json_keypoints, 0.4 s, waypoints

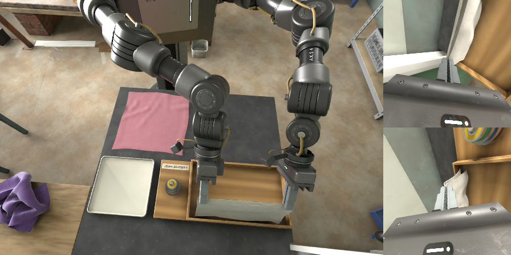R 782 -22 126, 71 -21 -68, -65 19 -74, 4. L 845 199 125, 71 -20 -68, -65 19 -74, 3. Camera 859 -79 718, -44 11 -89, 21 98 1
{"right": {"points": [697.3, 2.2, 206.9, 790.0, -24.7, 134.6, 774.4, -20.2, 117.0]}, "left": {"points": [760.3, 223.5, 206.3, 837.7, 201.3, 116.6, 852.9, 197.0, 133.8]}}

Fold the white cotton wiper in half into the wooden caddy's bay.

{"right": {"points": [654.5, 14.3, 181.7, 737.1, -10.5, 97.4, 718.5, -5.1, 81.3]}, "left": {"points": [718.7, 237.0, 182.3, 785.4, 217.4, 83.9, 800.2, 213.2, 96.8]}}
